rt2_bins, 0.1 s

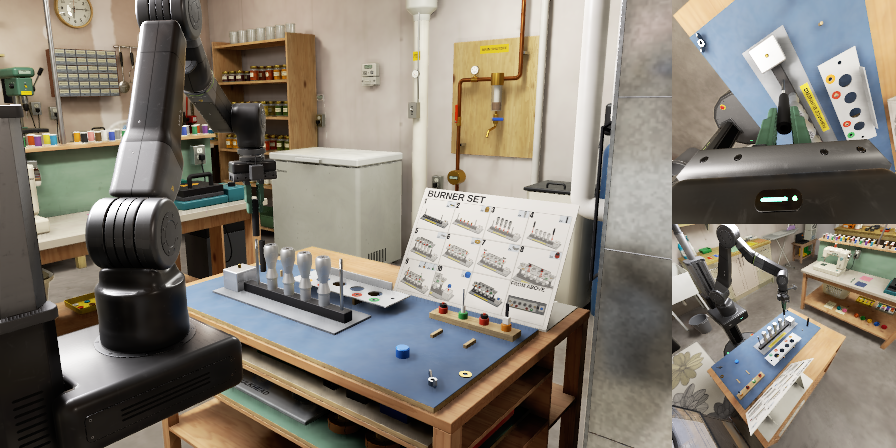R 516 263 247, 0 -1 -100, 92 -40 0, 17. Base. Camera -365 -853 524, 71 67 -22, 68 -73 -2

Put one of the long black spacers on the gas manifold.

0 128 128 128 128 128 128 226 128 128 128
